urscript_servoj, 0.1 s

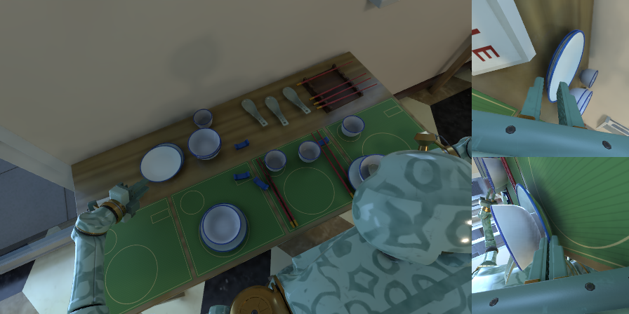R joints 136 133 -131 128 152 -87 29, 303 -319 25, 22 87 -45, -12 -43 -89, 1. L joints 82 82 -74 86 -55 51 8, 609 441 51, 58 -57 -58, 41 -41 81, 20. Torso joints 135. Base. Camera 213 209 784, 44 -10 -89, -40 -91 -9
servoj([2.3713, 2.3299, -2.2798, 2.2351, 2.6591, -1.5216, 0.5025]) # right
rq_move(252) # right
servoj([1.4300, 1.4389, -1.2982, 1.5012, -0.9641, 0.8931, 0.1331]) # left
rq_move(209) # left
set_torso([0.135])
set_base([0.000, 0.000, 0.0000])

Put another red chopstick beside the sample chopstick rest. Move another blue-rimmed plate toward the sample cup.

servoj([2.3704, 2.3354, -2.2759, 2.2352, 2.6613, -1.5250, 0.4958]) # right
rq_move(255) # right
servoj([1.4255, 1.4195, -1.3009, 1.4979, -0.9695, 0.8736, 0.1461]) # left
set_base([0.000, 0.000, -0.0001])
